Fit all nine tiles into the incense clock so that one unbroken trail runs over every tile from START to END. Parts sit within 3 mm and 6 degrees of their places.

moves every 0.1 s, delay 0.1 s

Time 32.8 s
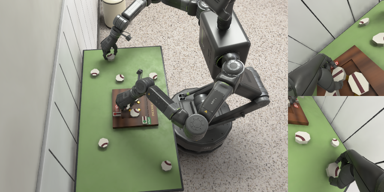C557 R451798513500600500419500441029t515515624i515575625m506544567r490540559l479540554e519743589 L476798426500600500600500507030t515486624i515426625m506455563r490458556l478458551e557752371

R509475468500497501500t501512499m500500497r500501498l500500498e490488483 L501496500t500502500i500498500
R513481456500497500500e487491475 L501493500t500504500i500495500m500500501
R516488447500497500500m500500497r500501498l500501499e484494467 L501489500t500509500i500489500m500501505r500502503l500501501
R516494445500496500500e484497463 L502486499500499500500t500511500i500486500m500502507r500501506l501502505
R516498444500496500500m500501498r499501499l500501499e485499460 L507486491500496500500t500508500i500489500m500502508l501501504
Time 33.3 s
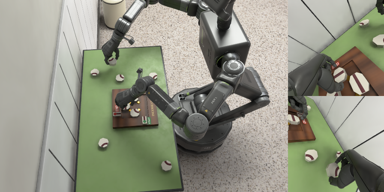C557 R457790491500600500422500437029t515515624i515575625m506544563r490542557l479541552e512738576 L476795426500600500600500507043t515494624i515415625m506456567r490460559l478460552e556750370

R516499444499496500500e487499459 L513488482500493500500i500494500m500500506r500500503l500501503
R517499444499496500500e488499455 L522492467500489500500m500499504r500500502l501502503
R517498445500497500500r500501499l500501500 L530496455500485500500r500500502
R516498446500497501500 L536499446500482500500r500500502l501501502
R516498445500496501500 L538499443500480500500t500499500m500500501r500500502l500500501
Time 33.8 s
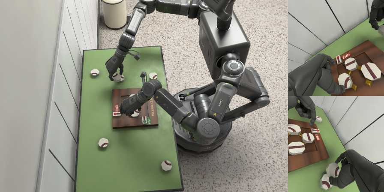C557 R464790462500600500427500432030t515515624i515575625m506545562r490543556l478542551e507738554 L487792408500600500596500528050t515498624i515409625m506456574r490460564l479462558e571748361

R516499445500496500500e499501450 L538499442500480500500r500500502
R515499446499496500500e502500449 L538499444500480500500r500500502l500499501
R515498446499497500500e506501449 L538499444499480500500
R516498447499497501500e509502448 L538498444499480499500l500499501
R516500448500496501500e513504447 L538499444500480499500
